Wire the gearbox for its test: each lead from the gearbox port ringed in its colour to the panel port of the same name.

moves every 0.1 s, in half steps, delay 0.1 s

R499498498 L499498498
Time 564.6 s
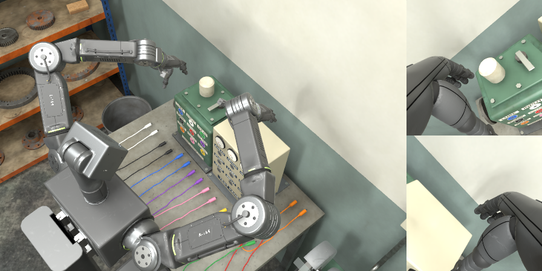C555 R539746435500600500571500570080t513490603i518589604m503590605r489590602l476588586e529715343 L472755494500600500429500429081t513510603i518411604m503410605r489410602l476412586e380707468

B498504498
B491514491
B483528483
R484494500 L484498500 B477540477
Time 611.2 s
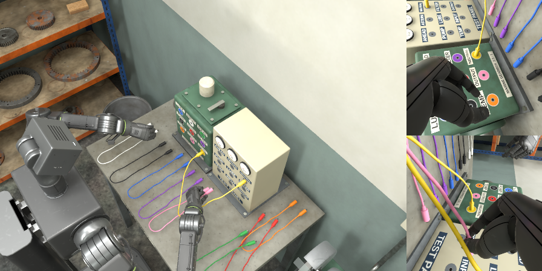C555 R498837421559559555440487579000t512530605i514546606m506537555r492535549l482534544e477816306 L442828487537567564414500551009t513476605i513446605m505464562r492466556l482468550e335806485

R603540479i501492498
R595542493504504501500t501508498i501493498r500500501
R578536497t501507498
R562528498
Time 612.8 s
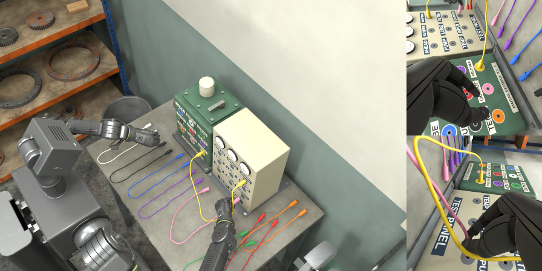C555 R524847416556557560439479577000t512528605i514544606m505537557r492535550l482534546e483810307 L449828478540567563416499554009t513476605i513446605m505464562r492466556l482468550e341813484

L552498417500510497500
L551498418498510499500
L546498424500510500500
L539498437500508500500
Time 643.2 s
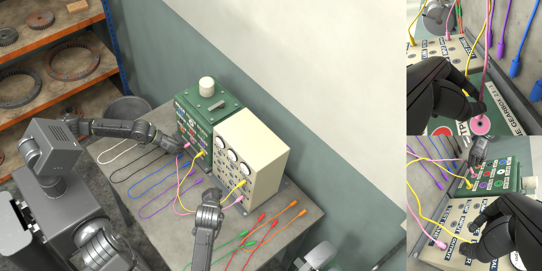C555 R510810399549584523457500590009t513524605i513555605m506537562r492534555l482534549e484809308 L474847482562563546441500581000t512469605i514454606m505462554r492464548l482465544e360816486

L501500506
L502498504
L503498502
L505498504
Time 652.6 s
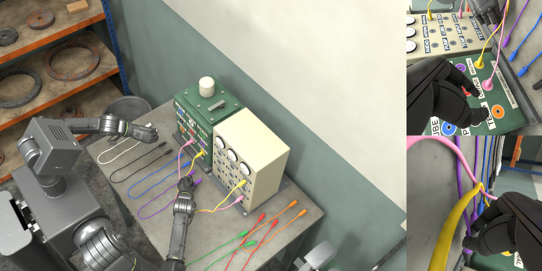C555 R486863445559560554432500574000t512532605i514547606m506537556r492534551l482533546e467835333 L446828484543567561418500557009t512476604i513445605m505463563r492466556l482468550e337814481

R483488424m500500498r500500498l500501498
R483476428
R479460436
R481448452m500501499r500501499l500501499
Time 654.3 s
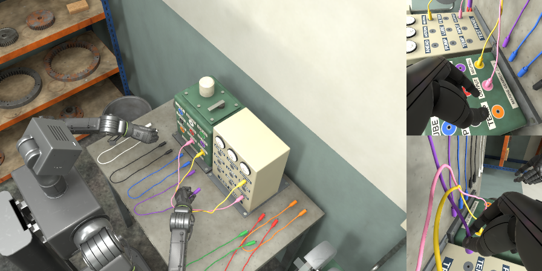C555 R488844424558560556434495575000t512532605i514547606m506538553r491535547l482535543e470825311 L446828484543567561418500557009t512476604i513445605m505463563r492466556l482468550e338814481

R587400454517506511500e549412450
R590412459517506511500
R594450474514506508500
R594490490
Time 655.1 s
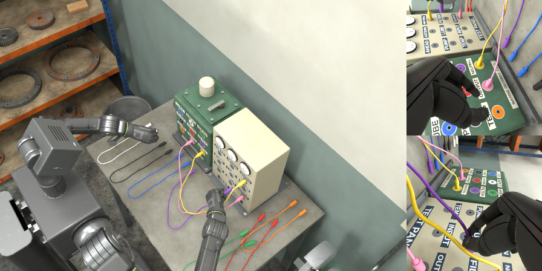C555 R517828416556557560439479577000t512532605i514547606m506538553r491535547l482535543e483807303 L446828483543567561418500557009t512476604i513445605m505463563r492466556l482468550e338814481

R534514496
hold
hold
hold
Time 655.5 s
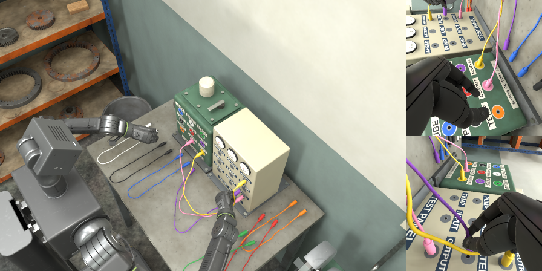C555 R524831416556557560439479577000t512532605i514547606m506538553r491535547l482535543e483809306 L446828483543567561418500557009t512476604i513445605m505463563r492466556l482468550e337814481

hold
L512500479
L526500457500502500500
L542498434500504500500
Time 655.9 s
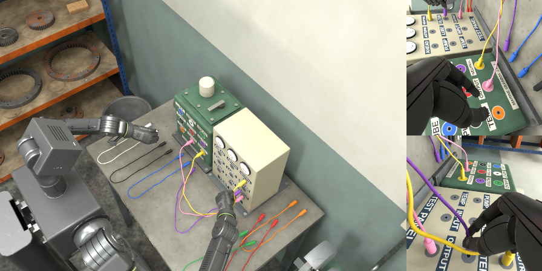C555 R524831416556557560439479577000t512532605i514547606m506538553r491535547l482535543e483809306 L447828482543567561418500557009t512476604i513445605m505463563r492466556l482468550e338814481

L550498420500504500500
L556498412500504500500
L556498409500506500500
L551498415
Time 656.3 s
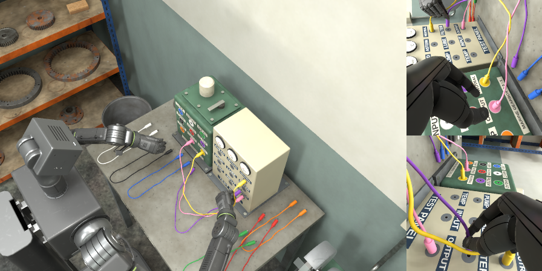C555 R524831416556557560439479577000t512532605i514547606m506538553r491535547l482535543e483809306 L455828470544567560419500559009t512476604i513445605m505463563r492466556l482468550e350823477

L544498428
L528498451
L512498474498502499500
hold
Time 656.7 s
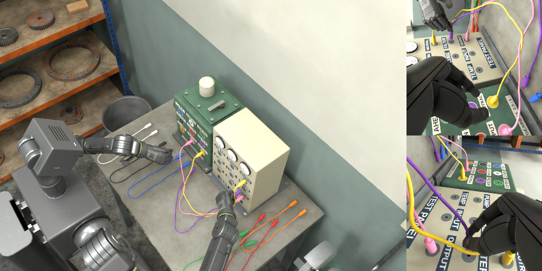C555 R524831416556557560439479577000t512532605i514547606m506538553r491535547l482535543e483809306 L462828458545567560420499560009t512476604i513445605m505463563r492466556l482468550e362830471

hold
hold
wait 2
R502502501
R505502504
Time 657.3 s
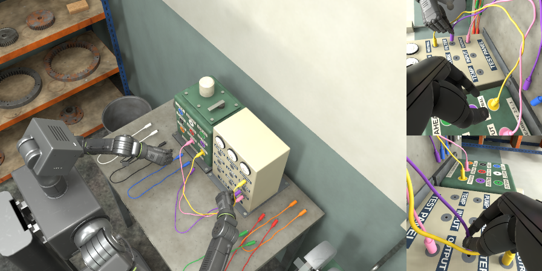C555 R524831416556557560439479577000t512532605i514547606m506538553r491535547l482535543e483809306 L462828458545567559421500561009t512476604i513445605m505463563r492466556l482468550e363830471

R505502504
R505500504
R503500502
R504500505
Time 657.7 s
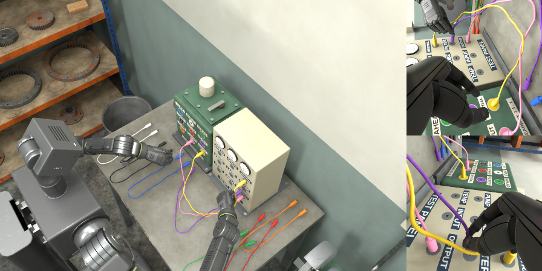C555 R525832416556557560439479577000t512532605i514547606m506538553r491535547l482534543e483809306 L462828458545567559421500561009t512476604i513445605m505463563r492466556l482468550e363830471

R504498505
R505498506
R506496505
R507496508
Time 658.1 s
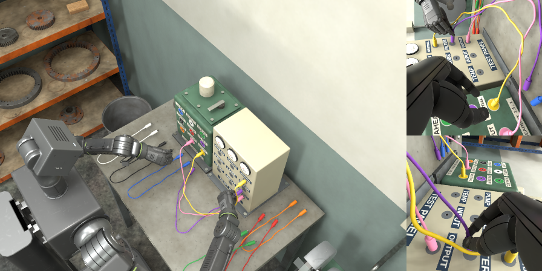C555 R526832417556557560439479577000t512532605i514547606m506538553r491535547l482534543e483810307 L462828458545567559421500561009t512476604i513445605m505463563r492466556l482468550e363830471

R508492509501500498500
R510492510505502494500
R513494510507502491500
R516498512507504491500
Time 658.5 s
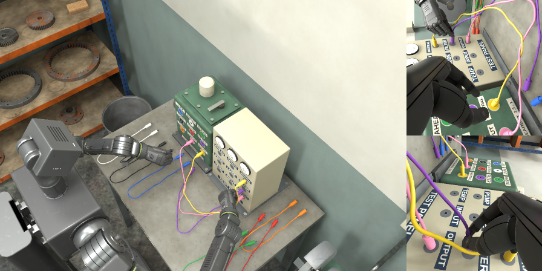C555 R527831417557556561439479576000t513532605i514547606m506538553r491535547l482534543e483811308 L462828458546567559421500561009t512476604i513445605m505463563r492466556l482468550e363830471

R519500515507504491500
R521500516505504491500 L500500503
hold
hold
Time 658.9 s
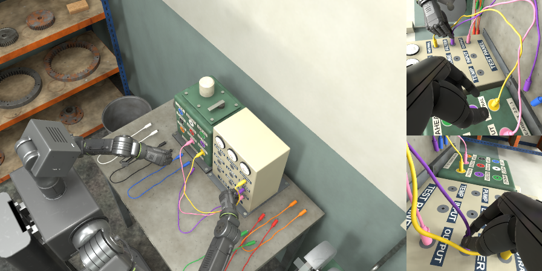C555 R528831418561550562439479576000t514532605i515547606m506538553r491535547l482534542e482813310 L462828457546567559421500561009t512476604i513445605m505463563r492466556l482468550e363830471

hold
hold
R508500506500500500500
R500500503
R496500499
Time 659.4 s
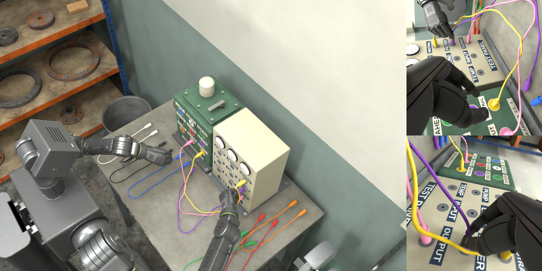C555 R528831418561548562439479576000t514532605i515547606m506538553r491535547l482534542e482813310 L462827457546567559421500561009t512476604i513445605m505463563r492466556l482468550e363830471

R490498497
hold
R491496498
hold
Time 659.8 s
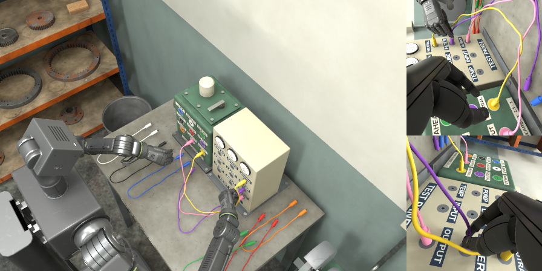C555 R528831418561548562439479576000t512532605i514547606m506538553r491535547l482534543e482813308 L462828458545567559421500561009t512476604i513445605m505463563r492466556l482468550e363830471

hold
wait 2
Rt501506498i500494498m500499502r500500501l500500501
Rt501498499i499502499m500500505r500499505l500499504
Rt501493499i499507499m500500505l500498507
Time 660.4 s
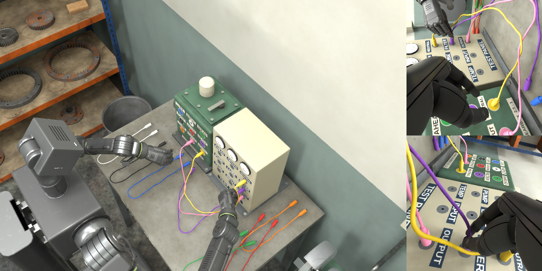C555 R527831418561548562439479576000t512531605i514547606m506537554r491535547l482534543e482813308 L462828458545567559421500561009t512476604i513445605m505463563r492466556l482468550e363830471

Rt501493500i499508500m500500503
Rt500493500i499507500m500500502r500498503l500500505
Rt500494500i499503500m500500502r500499503l500501504
Rr500500502
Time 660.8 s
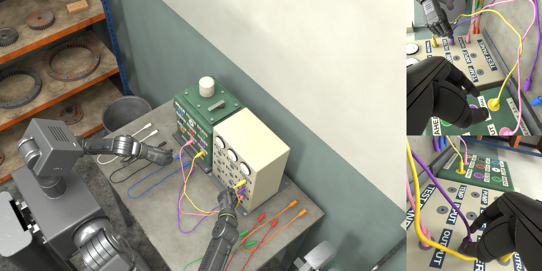C555 R527831418561548562439479576008t512525604i513554605m506537559r491534553l482532548e481812308 L462828458545567559421500561009t512476604i513445605m505463563r492466556l482468550e363830471

Rm500500502
Rr500500501
Rt501499501
Ri500499500m499500501
hold
Rm500499501
Rt501500500l499501501
